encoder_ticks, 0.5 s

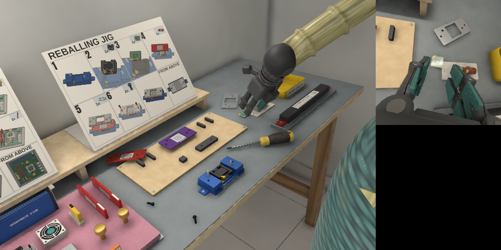R joints 149 49 25 133 69 54 86, 656 -307 61, 53 -14 -83, -13 -99 8, 43. Torso joints 464. Camera 32 380 570, 70 -48 -53, -60 -79 -9
3744,2604,2328,3560,2831,2663,3030,43,464

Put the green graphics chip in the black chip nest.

3741,2616,2315,3543,2818,2633,2976,43,464
